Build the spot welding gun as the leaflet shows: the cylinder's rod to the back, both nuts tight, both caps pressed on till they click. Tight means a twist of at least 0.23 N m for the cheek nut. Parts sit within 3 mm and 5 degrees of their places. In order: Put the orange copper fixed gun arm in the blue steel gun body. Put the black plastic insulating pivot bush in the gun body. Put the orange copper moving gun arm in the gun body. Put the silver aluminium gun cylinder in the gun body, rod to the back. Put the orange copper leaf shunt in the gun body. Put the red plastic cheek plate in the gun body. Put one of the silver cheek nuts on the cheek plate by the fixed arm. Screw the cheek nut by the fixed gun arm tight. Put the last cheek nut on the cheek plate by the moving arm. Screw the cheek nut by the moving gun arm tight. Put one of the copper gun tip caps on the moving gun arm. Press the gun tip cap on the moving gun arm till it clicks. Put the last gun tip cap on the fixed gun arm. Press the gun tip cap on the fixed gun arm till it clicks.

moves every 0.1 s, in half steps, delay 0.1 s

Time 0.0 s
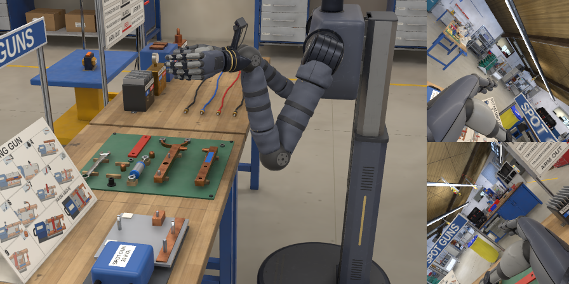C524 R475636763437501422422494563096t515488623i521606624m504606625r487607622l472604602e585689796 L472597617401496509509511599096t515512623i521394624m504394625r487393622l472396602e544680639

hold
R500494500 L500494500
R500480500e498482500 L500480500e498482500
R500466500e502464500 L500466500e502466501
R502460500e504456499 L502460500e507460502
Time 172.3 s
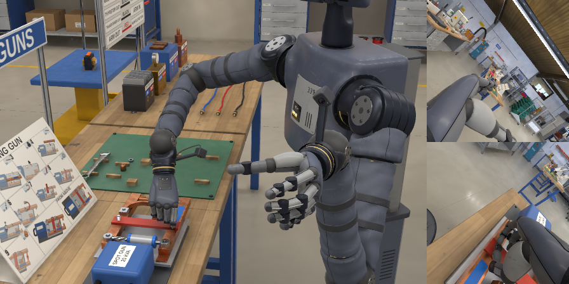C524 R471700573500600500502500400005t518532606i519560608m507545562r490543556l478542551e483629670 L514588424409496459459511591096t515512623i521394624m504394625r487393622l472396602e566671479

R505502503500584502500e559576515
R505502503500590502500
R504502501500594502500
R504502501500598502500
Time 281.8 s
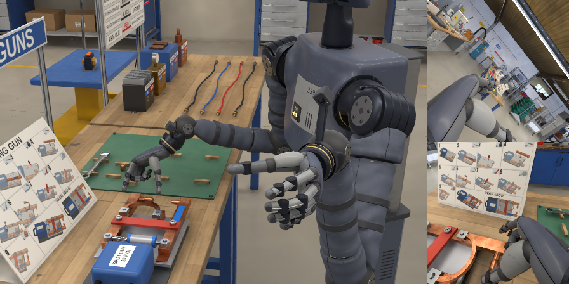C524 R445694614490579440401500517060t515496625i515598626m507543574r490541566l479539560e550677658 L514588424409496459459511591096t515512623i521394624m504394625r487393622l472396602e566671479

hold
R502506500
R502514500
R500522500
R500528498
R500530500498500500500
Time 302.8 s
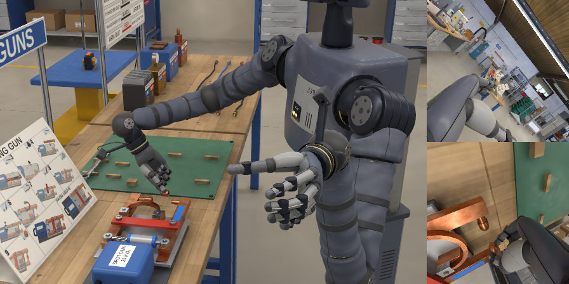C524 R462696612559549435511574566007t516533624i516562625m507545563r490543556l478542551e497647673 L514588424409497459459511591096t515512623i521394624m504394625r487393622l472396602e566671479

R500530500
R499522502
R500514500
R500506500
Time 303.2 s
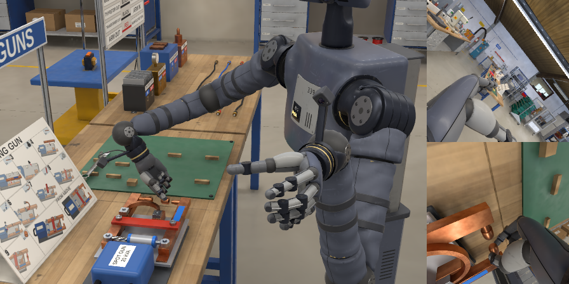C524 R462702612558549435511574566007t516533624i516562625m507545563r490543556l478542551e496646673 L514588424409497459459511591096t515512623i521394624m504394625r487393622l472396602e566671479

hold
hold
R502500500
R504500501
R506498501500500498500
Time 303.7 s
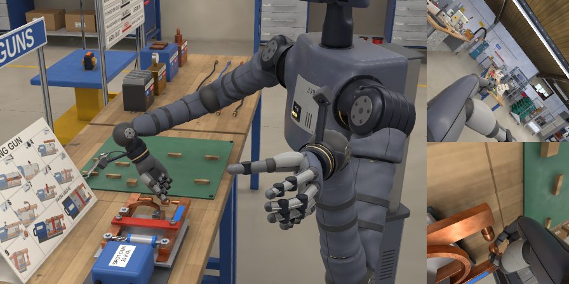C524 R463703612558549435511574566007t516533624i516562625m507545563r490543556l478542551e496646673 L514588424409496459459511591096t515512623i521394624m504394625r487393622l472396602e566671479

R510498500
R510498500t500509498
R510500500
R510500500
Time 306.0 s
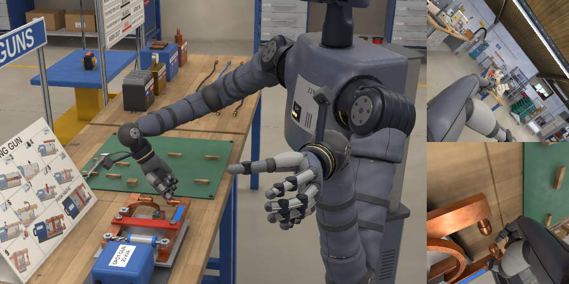C524 R466702612559548435512574566020t515522624i516571625m507543573r490541564l479538558e498646675 L514588424409496459459511591096t515512623i521394624m504394625r487393622l472396602e566671479

R487478515r500500502e490478509
R487470515l500501501e487468515
R489462513501500504500t500496500i500504500e492468518
R497460505501498514500t500487500i500512500
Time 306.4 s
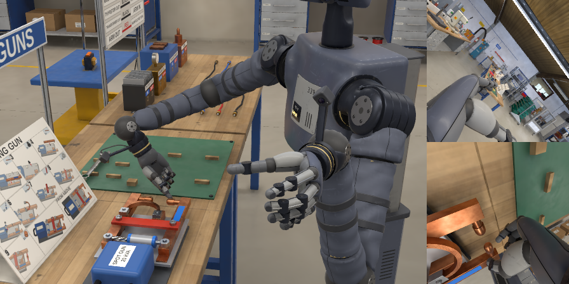C524 R463697615559549435511574566021t515522624i515572625m507543574r490541566l479539559e496640678 L514588424409496459459511591096t515512623i521394624m504394625r487393622l472396602e566671479

R504462499501498522500t500479500i500520500
R508472498499498531500t500478500i500521500
R508478498500496535500
R509484496501496537500
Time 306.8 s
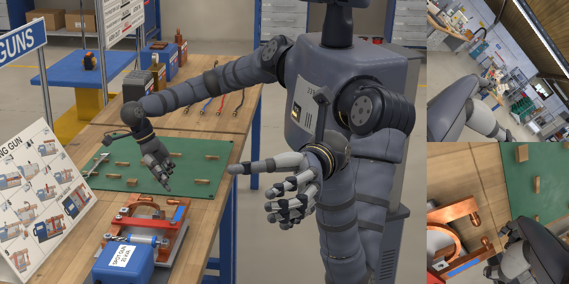C524 R464690615551558436499575566049t515504625i515591626m507543574r490541566l479539559e499636683 L514588424409496459459511591096t515512623i521394624m504394625r487393622l472396602e566671479

R509488496501496539500
R509492496501496539500i500501500
R509496496503496538500
R511498495503496538500
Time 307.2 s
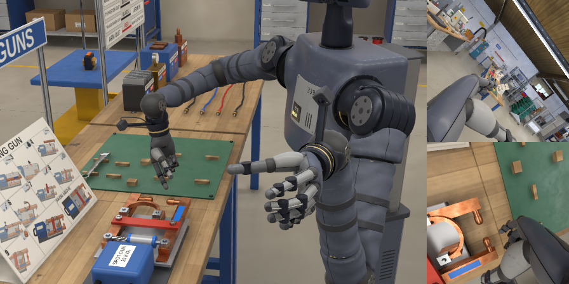C524 R465688615532572439473569567059t515496625i515597625m507543574r490541566l479539559e505628692 L514588424409496459459511591096t515512623i521394624m504394625r487393622l472396602e566671479

R511498495503494538500
R511498495503492538500
R511498495503492538500
R507498494503490536500
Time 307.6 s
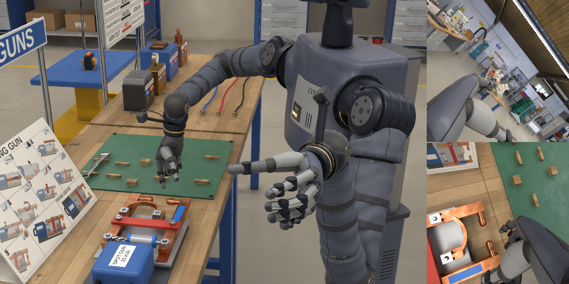C524 R466688614515580442454558567060t515496625i515597625m507543574r490541566l479539559e509624695 L514588424409496459459511591096t515512623i521394624m504394625r487393622l472396602e566671479

R503498495503488536500
R495500497502484534500
R487500499502482534500
R485500499502478533500
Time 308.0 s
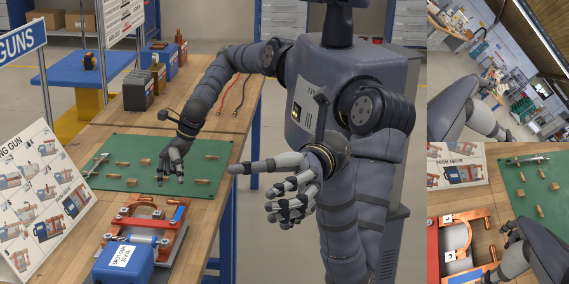C524 R466688613499583444434541563060t515496625i515597625m507543574r490541566l479539559e512622697 L514588424409496459459511591096t515512623i521394624m504394625r487393622l472396602e566671479

R489500498501476531500
R495502497501474529500
R501504496500472527500
R511510495502470524500
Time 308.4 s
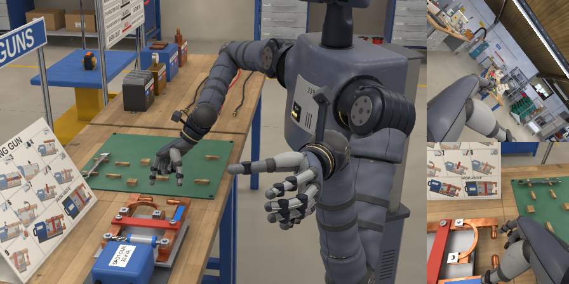C524 R464688612489582444414521547060t515496625i515597625m507543574r490541566l479539559e514617700 L514588424409496459459511591096t515512623i521394624m504394625r487393622l472396602e566671479

R521516495499470523500
R531522493499470521500
R535526492498472519500
R529520493497478513500
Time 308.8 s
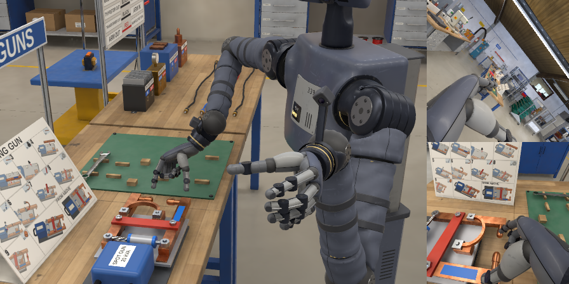C524 R468691611488581442405507529060t515496625i515597625m507543574r490541566l479539559e516616701 L514588424409496459459511591096t515512623i521394624m504394625r487393622l472396602e566671479

R519514495498484509500
R508506498
hold
R500500500
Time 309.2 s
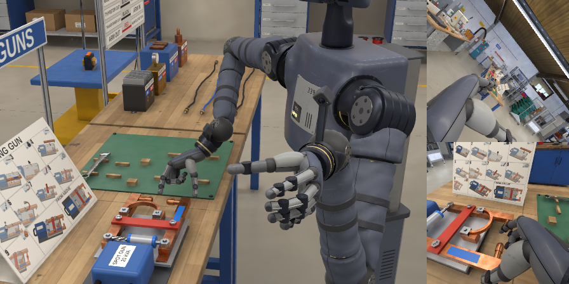C524 R472695610490579440401500517060t515496625i515597625m507543574r490541566l479539559e517616701 L514588424409496459459511591096t515512623i521394624m504394625r487393622l472396602e566671479

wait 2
R500506500
R500514500
R500522502
R500528502
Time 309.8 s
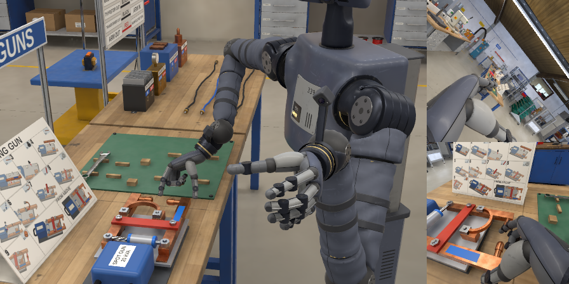C524 R472697610490579440401500517060t515496625i515597625m507543574r490541566l479539559e518618701 L514588424409496459459511591096t515512623i521394624m504394625r487393622l472396602e566671479

R502528500
R502526500
R500518500
R500512500
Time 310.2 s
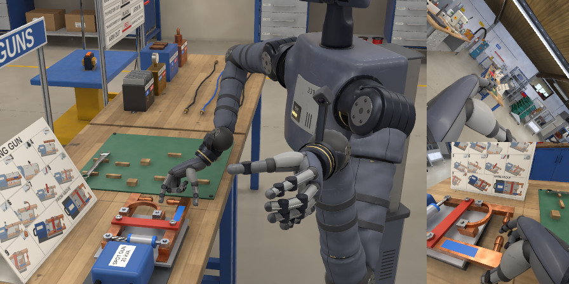C524 R472703610490579440401500517060t515496625i515597625m507543574r490541566l479539559e519623700 L514588424409497459459511591096t515512623i521394624m504394625r487393622l472396602e566671479

hold
hold
Rt500504500i500496500
Rt500511500i500488500
Rt500511500
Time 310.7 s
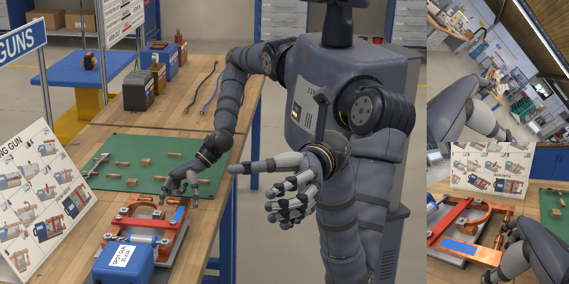C524 R472703610490579440401500517058t515497625i515597625m507543574r490541566l479539559e519624700 L514588424409496459459511591096t515512623i521394624m504394625r487393622l472396602e566671479

Rt500511500i500489500
Rt500502500i501500500
Rt500506500i501492500m500500499r500500499l500500499
Rt501518499i502481499m500500497r500500497l500500497
Rt502531496i503469495
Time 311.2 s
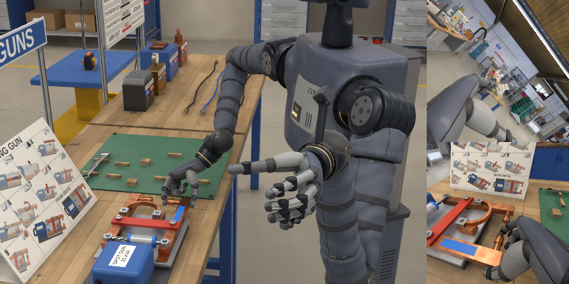C524 R472703610490579440401500517042t515507625i515585625m507543573r490541566l479539559e519624700 L514588424409496459459511591096t515512623i521394624m504394625r487393622l472396602e566671479

Rt502533495i503468494m500500497r500500497l501501497
Rt503536493i503465492m500500497r500500497l501501498
R500500502499500502500t502536492m500500497r500500497l501501498
Rm500500497r500500497l500500498
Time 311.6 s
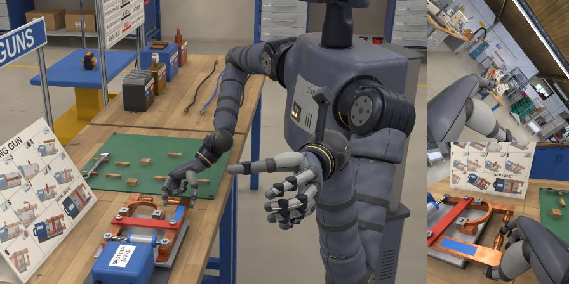C524 R472703610490579439401500517040t515509625i516583626m507543569r490541562l479540555e519624700 L514588424409497459459511591096t515512623i521394624m504394625r487393622l472396602e566671479

Rt502536493m500500497r500500497l500500498
R500498500m500500497l500500498
Rt502535493i502466492m500500497r500501497l500501498
Rt502534494i502468493l500501498
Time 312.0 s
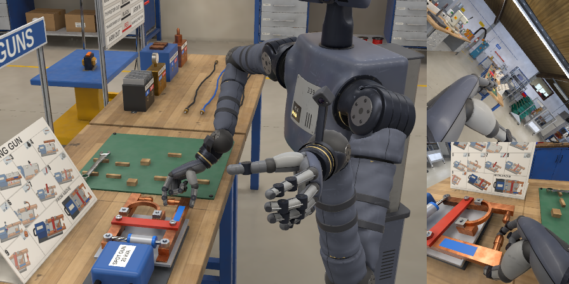C524 R472704610490579439401500517040t515508624i516583626m507543566r490540559l479540553e519624700 L514588424409497459459511591096t515512623i521394624m504394625r487393622l472396602e566671479

Rt502533494i502469493m500501498
Rt502532495i503470494r500501499
Rt502531495i503471495m500501499
Rt502530495m500501499r500501499
Rr499501499
hold
Rt502532495i503470494
Ri503469494
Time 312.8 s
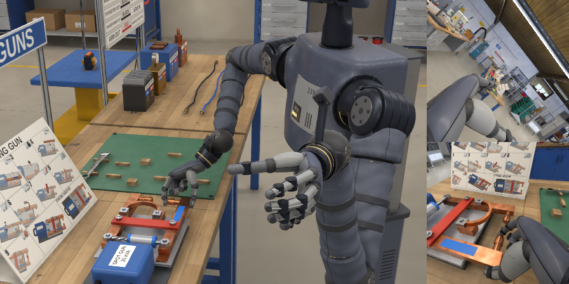C524 R472704610490579439401500517041t515508624i516584625m507545562r489543556l478541551e519624700 L514588424409497459459511591096t515512623i521394624m504394625r487393622l472396602e566671479

hold
hold
Rt502533494i503468493
Rt502534494
Ri503467493
hold
hold
Ri503468493
hold
hold
hold
hold
hold
hold
hold
hold
hold
hold
hold
hold
hold
hold
hold
hold
hold
hold
hold
hold
hold
Rt502534494
Rt503534494
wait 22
Rt502526497i501475496
Rt500509500i500491500
Rt500499500i500501500
Rt500498500i501502500
Rt501497500i501503500
Rt500496500i500503500
Rt500490500i500511500m500499505r500500503l500500503
Rt499492500i499509500m500498507r500499504l500499503
Rt500495500m500499508r500498507l501498506
